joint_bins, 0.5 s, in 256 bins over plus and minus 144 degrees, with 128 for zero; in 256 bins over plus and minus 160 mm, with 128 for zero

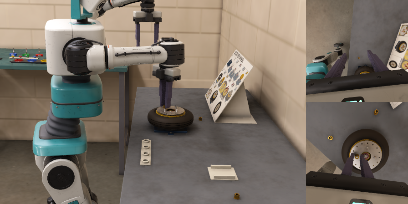R joints 92 4 -94 87 93 -86 54, 418 51 947, 0 0 -100, 48 -88 0, 22. L joints 135 64 -109 105 -66 106 -46, 390 336 1152, 0 0 -100, 100 6 0, 76. Torso joints 390. Base. Camera -3 -1583 1486, 21 93 -30, 98 -21 2

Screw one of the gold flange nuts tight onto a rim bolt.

127 128 129 128 127 127 73 44 128 128 128 128 128 128 128 151 127 128 128 128
